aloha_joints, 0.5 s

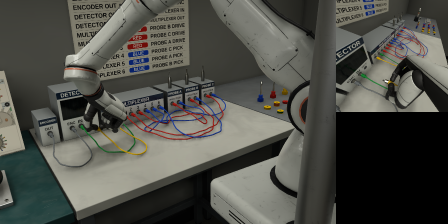R joints -37 37 91 -60 62 136, 677 298 67, 37 26 -89, 20 -96 -20, 0, tips 25 51 155, 27 77 157, 9 64 89, -14 61 80, -31 59 72. Torso joints 542. Base. Camera -313 539 482, 83 -43 -34, -47 -88 -4
[-0.643, 0.650, 1.583, -1.045, 1.087, 2.374, 0.00, 0.025, 0.051, 0.155, 0.027, 0.077, 0.157, 0.009, 0.064, 0.089, -0.014, 0.061, 0.080, -0.031, 0.059, 0.072, 0.542, 0.000, 0.000, 0.000]

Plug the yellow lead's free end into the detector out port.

[-0.565, 0.891, 1.219, -0.965, 1.241, 2.309, 0.00, 0.026, 0.060, 0.150, 0.028, 0.068, 0.152, 0.009, 0.064, 0.089, -0.014, 0.060, 0.080, -0.030, 0.059, 0.072, 0.542, 0.000, 0.000, 0.000]
